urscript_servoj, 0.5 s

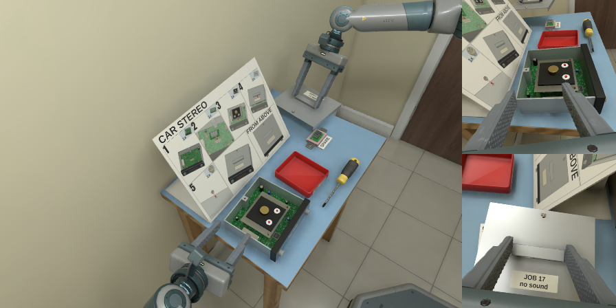R joints 75 54 -82 73 -69 69 -66, 698 -369 109, 11 50 -86, 97 -23 -1, 79. L joints 34 37 -28 87 102 -73 115, 640 167 102, 10 -88 -47, -99 -11 0, 70. Torso joints 711. Base. Camera 406 423 815, 40 -50 -77, -82 -56 -7
servoj([1.3064, 0.9509, -1.4322, 1.2685, -1.2025, 1.1981, -1.1506]) # right
rq_move(97) # right
servoj([0.5938, 0.6539, -0.4869, 1.5211, 1.7728, -1.2820, 2.0034]) # left
rq_move(115) # left
set_torso([0.711])
set_base([0.000, 0.000, 0.0000])

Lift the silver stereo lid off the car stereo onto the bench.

servoj([1.2663, 0.7236, -1.4058, 0.8108, -1.1665, 1.3221, -1.5201]) # right
rq_move(117) # right
servoj([0.5920, 0.6554, -0.4858, 1.5250, 1.7734, -1.2812, 2.0041]) # left
